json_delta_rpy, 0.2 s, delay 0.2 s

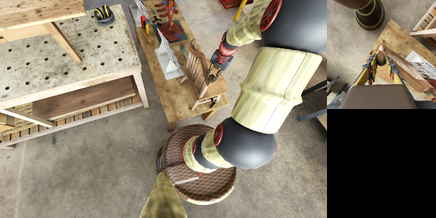R 438 -215 515, 0 0 -100, 74 67 0, 28. Base. Camera 32 178 1236, 35 -8 -93, -23 -97 0

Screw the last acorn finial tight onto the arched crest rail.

{"arm": {"position": {"x": 0.0, "y": -0.1, "z": -0.6}, "rotation": {"roll": 0.0, "pitch": -0.1, "yaw": -2.0}, "grip": 0.00}}
